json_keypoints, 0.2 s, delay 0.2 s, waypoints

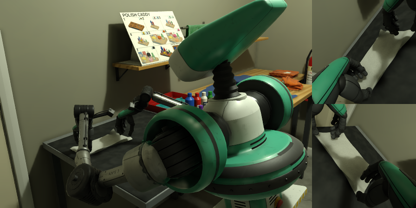R 659 -109 845, 3 0 -100, 95 32 3, 30, tips 15 25 124, 21 69 125, 4 70 125, -12 71 122, -27 73 109. L 673 81 844, 4 -1 -100, -90 43 -4, 31, tips 15 -24 124, 21 -70 126, 4 -71 126, -13 -71 122, -28 -73 110. Base. Camera -290 663 1365, 66 -68 -30, -73 -69 -3
{"right": {"points": [654.5, -108.6, 964.6, 634.9, -116.7, 843.8, 682.3, -100.7, 845.4], "thumb": [15.2, 24.8, 124.0], "index": [21.3, 69.5, 125.4], "middle": [3.8, 70.2, 125.1], "ring": [-12.4, 70.9, 121.8], "little": [-27.4, 73.1, 108.9]}, "left": {"points": [668.4, 82.9, 964.3, 650.0, 92.7, 843.4, 696.1, 70.3, 845.4], "thumb": [15.3, -23.9, 124.4], "index": [21.0, -69.9, 125.8], "middle": [4.2, -70.5, 125.7], "ring": [-12.6, -71.1, 122.0], "little": [-27.7, -73.0, 109.5]}, "base": [0.0, 0.0, 0.000]}

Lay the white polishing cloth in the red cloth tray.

{"right": {"points": [654.0, -107.7, 950.2, 633.2, -116.2, 829.4, 683.1, -99.4, 831.1], "thumb": [15.2, 23.1, 124.4], "index": [20.8, 70.8, 125.6], "middle": [4.1, 70.7, 125.3], "ring": [-12.4, 71.5, 121.9], "little": [-27.4, 72.9, 108.9]}, "left": {"points": [667.1, 82.9, 951.9, 648.6, 92.7, 831.0, 695.1, 70.2, 833.0], "thumb": [15.4, -23.6, 124.5], "index": [20.8, -71.0, 125.3], "middle": [4.1, -71.0, 125.2], "ring": [-12.6, -71.6, 122.0], "little": [-27.7, -73.5, 109.5]}, "base": [0.0, -0.2, 0.000]}
